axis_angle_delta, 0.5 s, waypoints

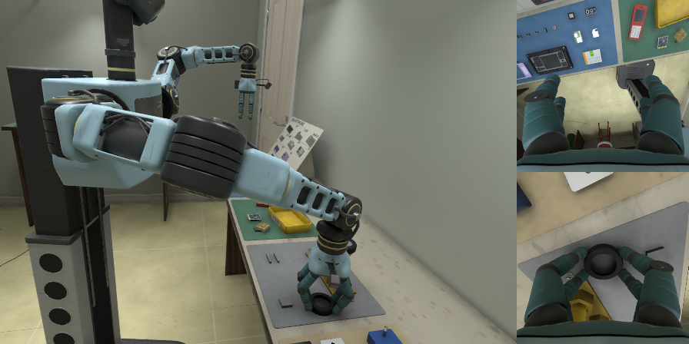R 544 -226 16, 0 1 -100, -99 14 0, 41, tips 19 -28 132, 19 30 131, -19 30 132, -19 -29 131. L 345 423 324, 0 0 -100, 0 -100 0, 112, tips 19 66 131, 19 -66 131, -19 -66 131, -19 66 131. Base. Camera 364 -744 467, 4 95 -31, 100 -2 7

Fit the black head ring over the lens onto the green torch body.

right position: 0.1 0.2 3.7; rotation: 0.16 -0.14 -0.98 0.5; gripper: 2.4; thumb: 0.0 0.9 -0.3; index: 0.0 -1.5 -0.4; middle: 0.0 -1.5 -0.4; ring: 0.0 1.4 -0.4
left position: 0.0 0.1 0.0; rotation: 0.57 -0.82 -0.03 0.1
base: 0.0 0.0 0.0
